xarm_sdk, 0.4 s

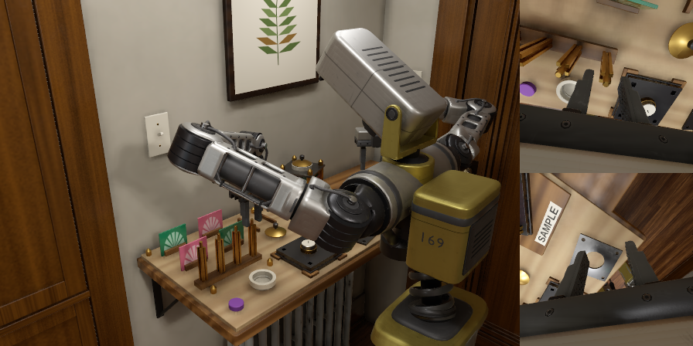R 319 -340 183, 0 0 -100, -71 -70 0, 48. L 412 92 137, 0 0 -100, -5 -100 0, 33. Base. Camera -369 841 702, 66 -66 -37, -71 -70 -2
right.set_servo_cartesian([319.3, -339.6, 183.4, 180.0, -0.2, -45.4])
right.set_gripper_position(373)
left.set_servo_cartesian([411.6, 92.1, 136.7, -179.9, -0.2, -2.9])
left.set_gripper_position(254)
base.move(0.0, 0.0, 0.0)

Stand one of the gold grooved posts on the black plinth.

right.set_servo_cartesian([319.2, -339.7, 183.3, 180.0, -0.2, -45.4])
left.set_servo_cartesian([411.6, 92.2, 99.4, -179.7, -0.5, -2.9])
left.set_gripper_position(177)
base.move(-0.2, 0.0, 0.0)
